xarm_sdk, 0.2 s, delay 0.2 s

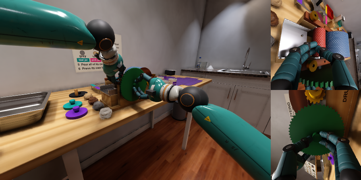R 589 -194 975, 95 31 -2, -2 -1 -100, 15, tips 0 -15 144, 12 18 146, -12 15 145. L 655 -127 1000, 73 -33 -61, 24 -71 67, 0, tips 0 5 143, 12 -4 146, -12 -6 147. Base. Head -21 17. Camera 193 -34 1083, 89 -34 -29, -36 -93 0
right.set_servo_cartesian([589.0, -193.6, 975.2, -91.4, -0.1, -72.1])
right.set_gripper_position(100)
right.move_thumb(0.0, -15.2, 143.5)
right.move_index(11.5, 17.8, 145.7)
right.move_middle(-11.5, 15.5, 145.2)
left.set_servo_cartesian([655.0, -126.9, 1000.3, 132.2, -25.8, 44.1])
left.set_gripper_position(0)
left.move_thumb(0.0, 4.8, 143.3)
left.move_index(11.5, -4.3, 146.1)
left.move_middle(-11.5, -6.0, 146.7)
base.move(0.0, 0.0, 0.0)
head.move(-21.0, 17.2)

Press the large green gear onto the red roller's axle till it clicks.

right.set_servo_cartesian([604.1, -187.6, 975.1, -91.8, -0.1, -72.0])
right.set_gripper_position(2)
right.move_thumb(0.0, 10.2, 131.1)
right.move_index(11.5, -4.7, 136.9)
right.move_middle(-11.5, -4.9, 136.6)
left.set_servo_cartesian([648.6, -135.3, 999.1, 132.2, -24.9, 44.3])
left.move_thumb(0.0, 4.0, 143.2)
left.move_index(11.5, -4.7, 146.1)
left.move_middle(-11.5, -3.0, 145.7)
base.move(0.4, 0.0, 0.0)
